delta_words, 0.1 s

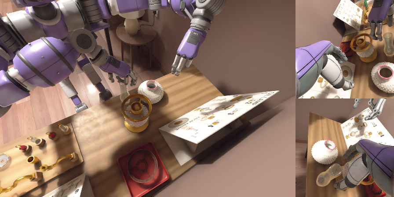R -78 475 371, 0 100 0, 100 0 -9, 69, tips 15 5 124, 24 89 126, 6 89 125, -10 40 66. L 149 388 389, 0 100 0, 44 0 90, 58, tips 15 -10 125, 24 -83 126, 7 -83 125, -10 -40 66. Camera 672, 6 85 52, 100 -7 0

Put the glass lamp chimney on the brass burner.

R down 41 away 11 tipaway 0 close 15t500510500i500491500m500490500r500500500 L near 1 tipaway 0 open 1t500500500i500499500m500500500r500500500
